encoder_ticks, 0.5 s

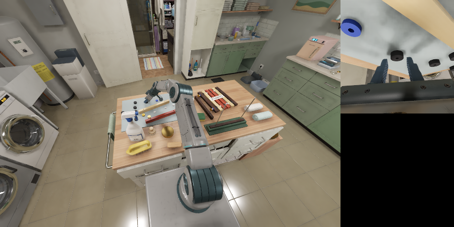R joints 7 69 24 57 14 35 -67, 812 151 36, 35 49 -80, -81 58 0, 40. Torso joints 596. Base. Head -14 48. Camera 0 131 725, 65 -16 -74, -24 -97 0
2128,2834,2317,2695,2207,2448,1289,40,596,0,0,2048,1888,2594

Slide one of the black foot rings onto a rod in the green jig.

2124,2853,2318,2681,2205,2443,1285,18,596,0,0,2048,1888,2594
